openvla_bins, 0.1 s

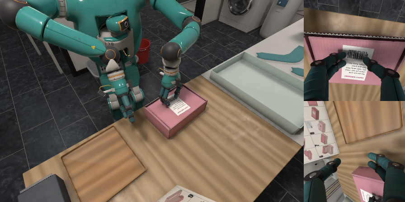R -86 58 662, 27 94 23, -29 -14 95, 66, tips 0 -42 146, 12 41 147, -12 41 147. L 89 -10 791, 8 72 69, 76 -49 43, 40, tips 0 29 145, 12 -27 146, -12 -28 147. Base. Camera 1480, -2 -66 -75

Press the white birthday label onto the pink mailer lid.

128 128 128 128 128 128 133 128 128 128 128 128 128 128 128 128 128 127 127 128 128 128 80 128 128 128 128 128 128 128 128 128 128 128 128
